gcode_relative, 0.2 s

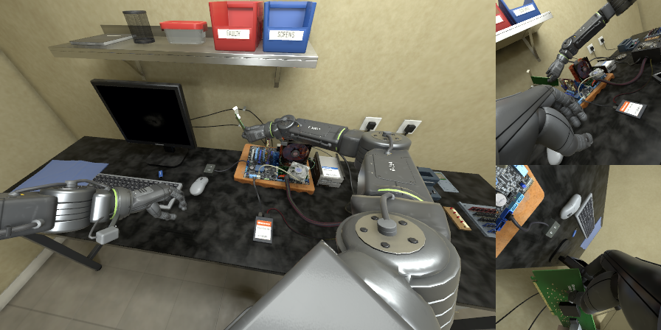R 637 -430 216, 93 -16 -32, 9 97 -22, 0, tips 12 35 103, 20 42 105, 6 43 105, -8 36 47, -18 35 43. L 418 -43 248, -17 -29 -94, -31 92 -23, 17, tips 13 -25 104, 20 -54 105, 6 -55 105, -8 -34 56, -18 -33 50. Camera 120 -51 644, 58 -43 -70, -59 -80 0

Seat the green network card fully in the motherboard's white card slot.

T1 G91 G1 X5.0 Y-7.2 Z-7.0 A5.1 B3.7 C-5.0 S0.0
T2 G91 G1 X0.0 Y0.0 Z0.0 A0.0 B0.0 C0.0 S16.6
